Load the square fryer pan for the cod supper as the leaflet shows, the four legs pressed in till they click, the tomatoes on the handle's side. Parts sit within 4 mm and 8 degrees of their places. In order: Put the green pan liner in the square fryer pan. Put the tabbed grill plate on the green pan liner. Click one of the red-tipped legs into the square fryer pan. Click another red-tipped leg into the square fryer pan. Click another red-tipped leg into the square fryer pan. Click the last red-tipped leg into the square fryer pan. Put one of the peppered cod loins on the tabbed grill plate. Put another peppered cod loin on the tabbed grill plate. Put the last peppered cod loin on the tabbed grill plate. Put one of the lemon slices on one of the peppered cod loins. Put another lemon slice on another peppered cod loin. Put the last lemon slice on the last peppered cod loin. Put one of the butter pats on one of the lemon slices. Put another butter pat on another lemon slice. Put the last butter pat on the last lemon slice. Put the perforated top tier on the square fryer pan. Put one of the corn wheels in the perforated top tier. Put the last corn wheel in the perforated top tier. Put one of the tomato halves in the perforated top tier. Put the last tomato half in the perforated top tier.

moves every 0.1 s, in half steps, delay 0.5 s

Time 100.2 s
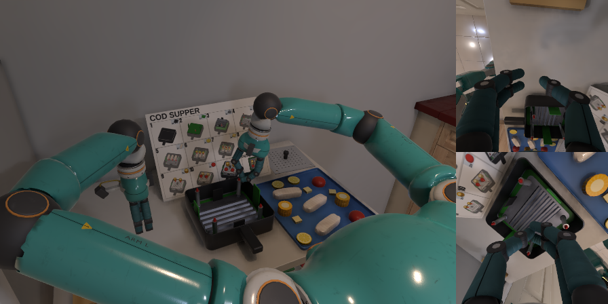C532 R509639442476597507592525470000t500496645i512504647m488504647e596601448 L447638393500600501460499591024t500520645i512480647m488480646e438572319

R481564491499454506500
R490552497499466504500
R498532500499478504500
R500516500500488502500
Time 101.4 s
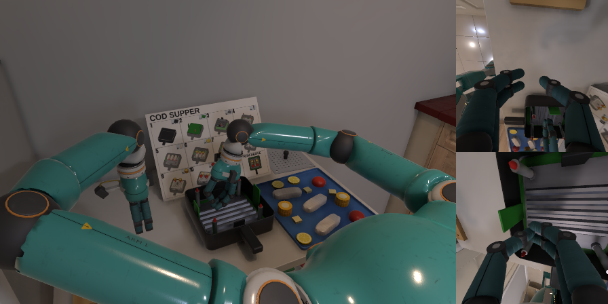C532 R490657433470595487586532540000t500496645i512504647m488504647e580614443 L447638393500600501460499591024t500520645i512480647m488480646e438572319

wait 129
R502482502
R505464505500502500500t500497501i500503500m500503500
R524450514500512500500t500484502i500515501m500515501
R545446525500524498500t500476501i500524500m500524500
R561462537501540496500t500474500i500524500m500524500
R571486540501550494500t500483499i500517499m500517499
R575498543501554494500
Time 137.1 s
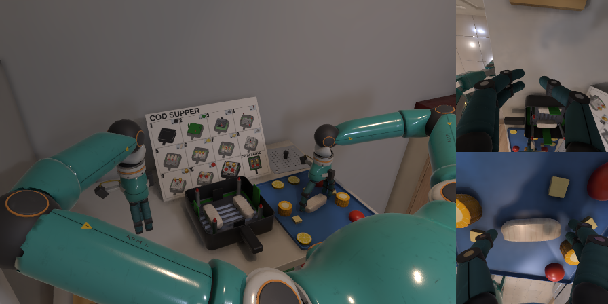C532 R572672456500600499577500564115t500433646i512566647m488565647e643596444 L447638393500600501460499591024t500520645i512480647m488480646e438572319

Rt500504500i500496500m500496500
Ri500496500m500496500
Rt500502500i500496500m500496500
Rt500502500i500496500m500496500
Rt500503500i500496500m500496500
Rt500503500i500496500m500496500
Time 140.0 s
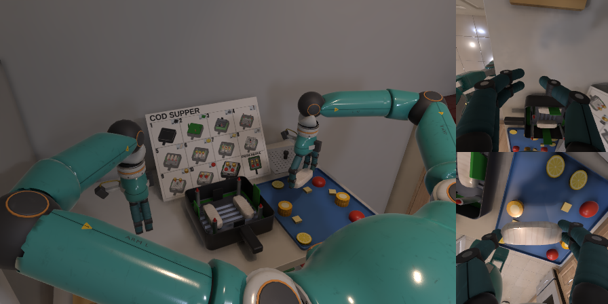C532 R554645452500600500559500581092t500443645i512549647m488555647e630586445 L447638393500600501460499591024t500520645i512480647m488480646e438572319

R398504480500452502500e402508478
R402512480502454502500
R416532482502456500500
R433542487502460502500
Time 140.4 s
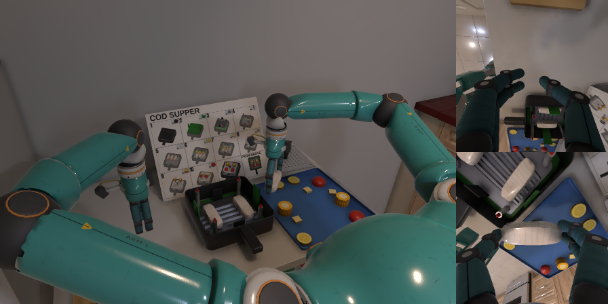C532 R534645448501600500530500595092t500443645i512549647m488555647e607588448 L447638393500600501460499591024t500520645i512480647m488480646e438572319

R459560492500464502500
R477564495500468502500
R490552499500476500500
R496534499500484500500
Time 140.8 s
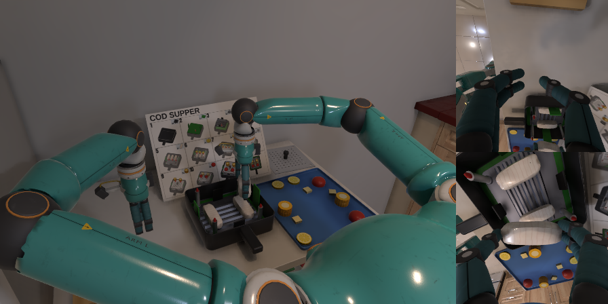C532 R509648444501600500490500599092t500443645i512549647m488555647e585590443 L447638393500600501460500591024t500520645i512480647m488480646e438573319

R498516500500492502500
hold
R502500500
hold
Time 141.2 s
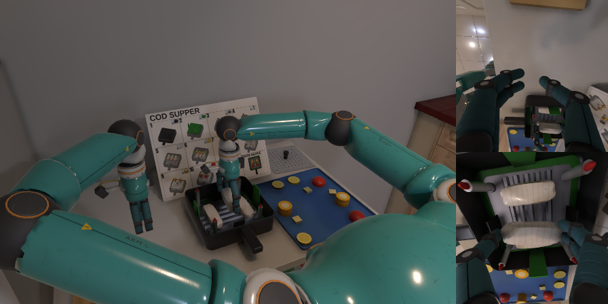C532 R500660442500600500464500593092t500443645i512549647m488555647e574598439 L447638393500600501460499591024t500520645i512480647m488480646e438572319

hold
hold
R498506498502496498500
R495514495502492498500
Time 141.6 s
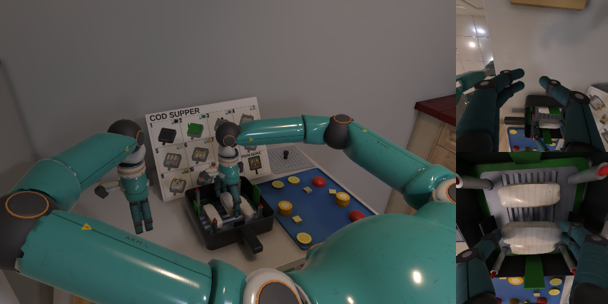C532 R500663442500600500459500591092t500443645i512549647m488555647e574601439 L447638393500600501460499591024t500520645i512480647m488480646e438572319

R494524497
R498530500
R500526500
R500518500
R500510498
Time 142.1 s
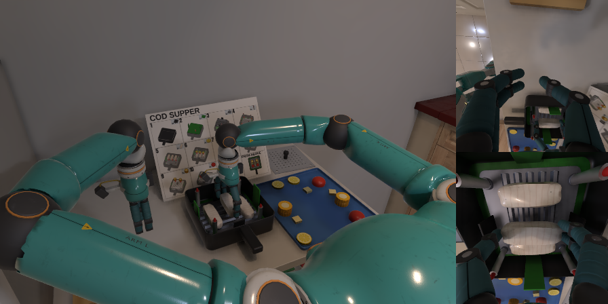C532 R500665442500600501457500590092t500443645i512549647m488555647e574601439 L447638393500600501460499591024t500520645i512480647m488480646e438572319

hold
hold
hold
Rt500505501i500496500m500496501
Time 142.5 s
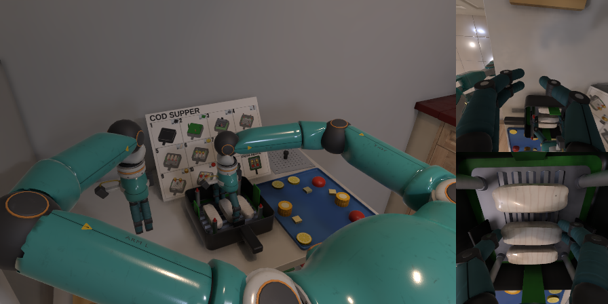C532 R499670441500600501456500590092t500443645i512549647m488555647e573604439 L447638393500600501460499591024t500520645i512480647m488480646e438572319

Rt500499500i500500501m500500501
Rt500498500i500501500m500501500
Rt500497500i500503500m500502500
Rt500497500i500504500m500503500
Rt500496500i500509500m500506500
Rt500498500m500504500
Rm500501499
Ri500502499
Rt500501500m500499500
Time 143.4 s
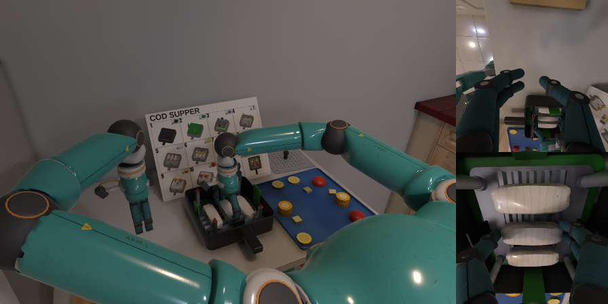C532 R499671441500600501456499590097t500440645i512551647m488557647e573605439 L447638393500600501460499591024t500520645i512480647m488480646e438572319

R500490502
R500470502
R500460500
R498464498
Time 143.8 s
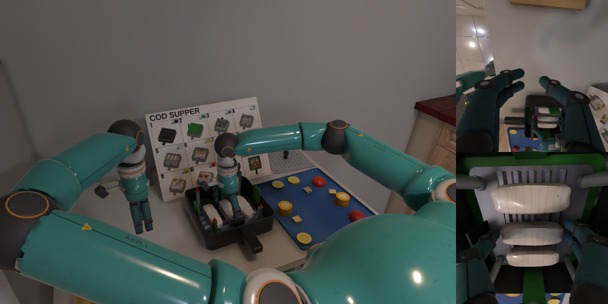C532 R499671441501600501456499590106t500438645i512560647m488562647e573605439 L447638393500600501460499591024t500520645i512480647m488480646e438572319

R500474500
R500488502
hold
hold
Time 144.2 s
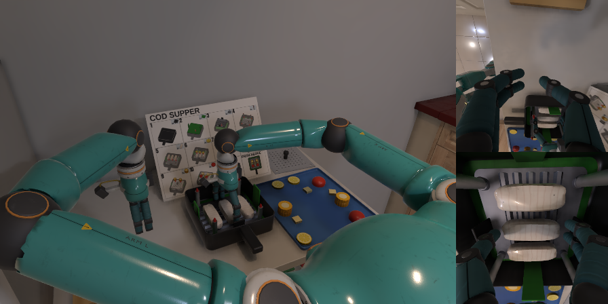C532 R499667442500600501456499590105t500438645i512560646m488561647e573603439 L447638393500600501460499591024t500520645i512480647m488480646e438572319

hold
R502482500t500508500i500491500m500492500
R506460503t500512500i500488500m500489500
R516442514500506500500i500488500m500489500
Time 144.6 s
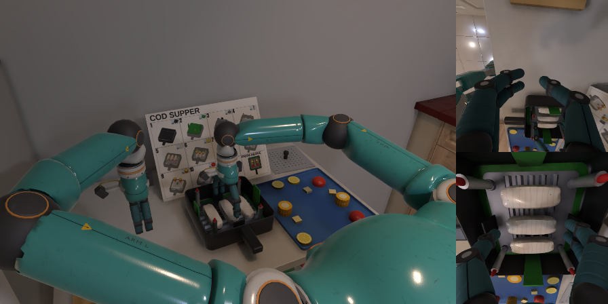C532 R499662441500600501456499590105t500438645i512560646m488561647e573600439 L447638393500600501460499591024t500520645i512480647m488480646e438572319

R531438527498518498500t500507500i500488500m500489500
R545450537498534500500t500504500i500488500m500488500
R554472544500550500500t500505500i500488500m500488500
R558490549500556498500t500507500i500489500m500488500
R558498549500556500500t500508500i500495500m500495500
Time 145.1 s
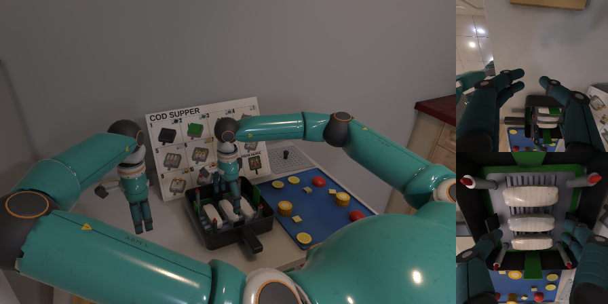C532 R499658442500600501456499590092t500445645i512553646m488554647e573598439 L447638393500600501460499591024t500520645i512480647m488480646e438572319

R558500549500556500500t500508500i500496500m500495500
R558500547500556500500t500503500i500499500m500499500
R558500547500558500500t500503500i500496500m500495500e549492511
R558500549498556500500t500503500i500498500m500498500e545490508
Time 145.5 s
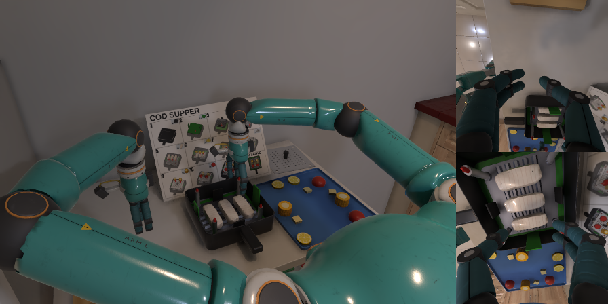C532 R509648449501600500479500598071t500452645i512539646m488541647e582592442 L447638393500600501460499591024t500520645i512480647m488480646e438572319

R558500549498556500500t500505500i500499500
R558506547500556500500t500505500
R556512546502556500500t500502500i500498500m500497500
R552524544500556500500t500506499i500495499m500494499
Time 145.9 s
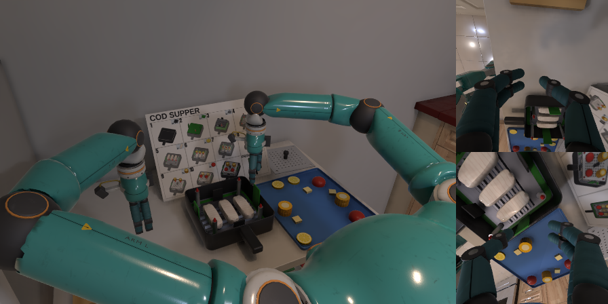C532 R522647460501600500522500597056t500461645i512533646m488534647e594592446 L447638393500600501460499591024t500520645i512480647m488480646e438572319

R543538536500554500500t500501500i500501500m500500499
R533552527500552500500i500502500m500502500
R520562517500552500500
R511564510500550500500
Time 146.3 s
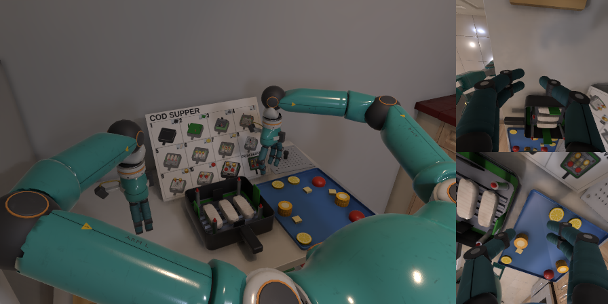C532 R535648470500600499562501579050t500465645i512532647m488532647e605590448 L447638393500600501460499591024t500520645i512480647m488480646e438572319

R504550503502538500500
R502534500502526500500
R500516500500512500500
R500504500
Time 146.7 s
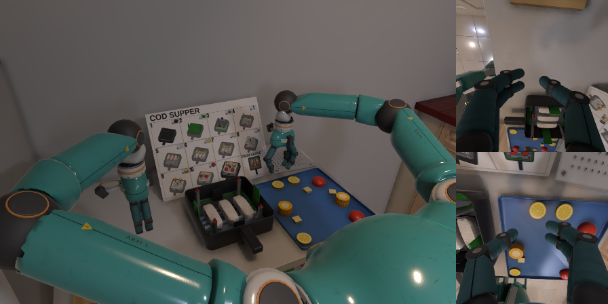C532 R544656478500600499588501547046t500468645i512531646m488530646e612594449 L447638393500600501460499591024t500520645i512480647m488480646e438572319

R500500500
hold
hold
hold
